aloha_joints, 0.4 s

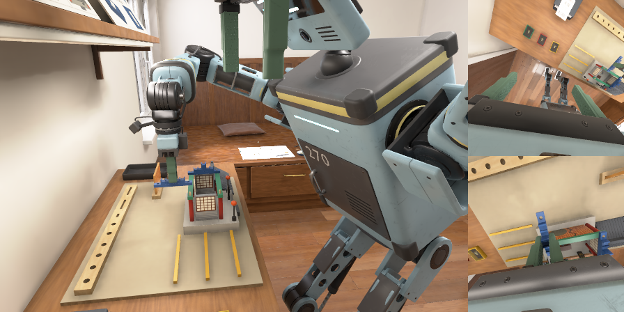R joints 145 36 -114 108 -72 77 80, 480 -165 165, -1 0 -100, -25 -97 0, 13. L joints 166 38 -97 86 -53 114 -126, 438 229 459, 0 0 -100, 0 -100 0, 110. Torso joints 388. Base. Camera 592 573 478, -34 -88 -34, -93 37 -2
[2.894, 0.669, -1.685, 1.503, -0.920, 1.998, -2.200, 1.00, 2.522, 0.631, -1.989, 1.881, -1.251, 1.342, 1.390, 0.12, 0.388, 0.000, 0.000, 0.000]

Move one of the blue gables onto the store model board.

[2.897, 0.668, -1.684, 1.500, -0.919, 2.000, -2.200, 1.00, 2.379, 0.604, -2.046, 1.711, -1.348, 1.256, 1.265, 0.00, 0.387, 0.000, 0.000, 0.000]
